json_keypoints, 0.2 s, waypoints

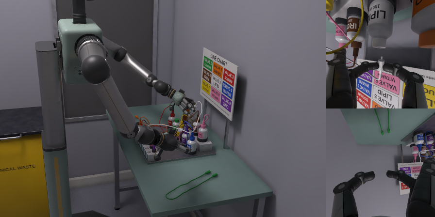R 423 -505 228, 86 20 -47, -23 97 -1, 24, tips 0 -22 129, 23 99 132, 0 20 131, -23 102 129. L 687 -9 186, 73 -54 -43, 59 81 0, 6, tips 0 14 129, 23 -84 143, 0 -10 131, -23 -88 141. Base. Camera -143 -1787 993, 31 87 -39, 95 -32 3
{"right": {"points": [319.6, -529.2, 284.3, 427.7, -526.2, 227.9, 417.5, -483.5, 227.6], "thumb": [0.0, -21.6, 128.7], "index": [23.0, 99.2, 132.2], "middle": [0.0, 20.0, 130.9], "ring": [-23.0, 102.4, 129.3]}, "left": {"points": [599.2, 55.3, 237.3, 694.3, 1.3, 186.3, 679.0, -19.5, 186.3], "thumb": [0.0, 13.5, 128.8], "index": [23.0, -84.3, 142.8], "middle": [0.0, -10.0, 131.1], "ring": [-23.0, -88.3, 140.6]}, "base": [0.0, 0.0, 0.000]}

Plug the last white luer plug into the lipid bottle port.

{"right": {"points": [320.2, -529.2, 284.1, 428.3, -526.2, 227.7, 418.1, -483.6, 227.3], "thumb": [0.0, -21.4, 128.7], "index": [23.0, 103.3, 128.2], "middle": [0.0, 20.1, 130.8], "ring": [-23.0, 101.5, 129.6]}, "left": {"points": [589.0, 53.4, 212.1, 685.9, -5.4, 171.4, 674.0, -21.5, 171.4], "thumb": [0.0, -2.8, 117.8], "index": [23.0, -83.8, 142.7], "middle": [0.0, 17.0, 110.1], "ring": [-23.0, -88.1, 140.5]}, "base": [0.1, -0.1, 0.000]}
